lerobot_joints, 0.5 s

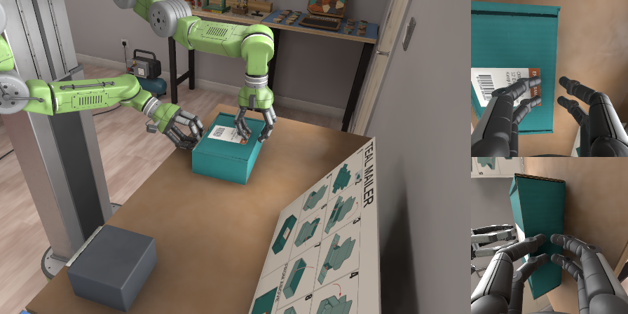R joints -55 -30 17 95 101 66 61, 427 -26 45, 88 -1 -47, -47 0 -88, 6, tips 18 -13 145, 18 10 143, -18 10 143, -18 -9 144. L joints -23 21 40 35 142 113 -15, 592 -8 94, 7 0 -100, 100 -1 7, 28, tips 19 22 147, 18 -21 147, -18 -21 147, -18 22 146. Torso joints 829. Base. Camera 731 -826 593, -18 80 -58, 96 27 6
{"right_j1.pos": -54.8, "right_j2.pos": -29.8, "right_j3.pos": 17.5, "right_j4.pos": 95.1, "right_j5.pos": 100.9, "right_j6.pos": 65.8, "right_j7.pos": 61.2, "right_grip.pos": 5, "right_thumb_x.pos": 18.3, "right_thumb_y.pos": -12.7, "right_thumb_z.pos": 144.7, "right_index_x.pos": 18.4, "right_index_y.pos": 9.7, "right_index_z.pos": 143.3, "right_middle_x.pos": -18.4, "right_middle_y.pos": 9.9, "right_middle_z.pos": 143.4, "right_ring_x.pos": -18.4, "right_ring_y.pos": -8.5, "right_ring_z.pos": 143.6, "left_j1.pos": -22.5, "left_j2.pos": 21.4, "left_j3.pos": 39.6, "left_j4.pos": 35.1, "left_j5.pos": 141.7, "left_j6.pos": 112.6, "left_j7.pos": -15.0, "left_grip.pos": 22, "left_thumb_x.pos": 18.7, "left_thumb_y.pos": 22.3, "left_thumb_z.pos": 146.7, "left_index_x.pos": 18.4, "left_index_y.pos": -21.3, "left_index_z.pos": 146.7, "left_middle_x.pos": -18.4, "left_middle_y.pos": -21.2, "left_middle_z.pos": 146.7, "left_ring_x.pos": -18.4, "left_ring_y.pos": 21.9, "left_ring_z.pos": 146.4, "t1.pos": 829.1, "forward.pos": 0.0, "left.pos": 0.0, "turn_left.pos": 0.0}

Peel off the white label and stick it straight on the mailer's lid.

{"right_j1.pos": -54.0, "right_j2.pos": -29.4, "right_j3.pos": 17.3, "right_j4.pos": 94.6, "right_j5.pos": 101.4, "right_j6.pos": 64.9, "right_j7.pos": 61.2, "right_grip.pos": 14, "right_thumb_x.pos": 18.3, "right_thumb_y.pos": -16.7, "right_thumb_z.pos": 146.7, "right_index_x.pos": 18.4, "right_index_y.pos": 17.1, "right_index_z.pos": 146.3, "right_middle_x.pos": -18.4, "right_middle_y.pos": 17.4, "right_middle_z.pos": 146.4, "right_ring_x.pos": -18.4, "right_ring_y.pos": -17.4, "right_ring_z.pos": 146.6, "left_j1.pos": -24.4, "left_j2.pos": 8.9, "left_j3.pos": 47.2, "left_j4.pos": 42.6, "left_j5.pos": 139.1, "left_j6.pos": 116.9, "left_j7.pos": -15.5, "left_grip.pos": 31, "left_thumb_x.pos": 18.7, "left_thumb_y.pos": 22.4, "left_thumb_z.pos": 146.7, "left_index_x.pos": 18.4, "left_index_y.pos": -32.2, "left_index_z.pos": 148.7, "left_middle_x.pos": -18.4, "left_middle_y.pos": -29.0, "left_middle_z.pos": 148.7, "left_ring_x.pos": -18.4, "left_ring_y.pos": 22.2, "left_ring_z.pos": 146.5, "t1.pos": 828.9, "forward.pos": -0.1, "left.pos": -0.2, "turn_left.pos": 0.0}
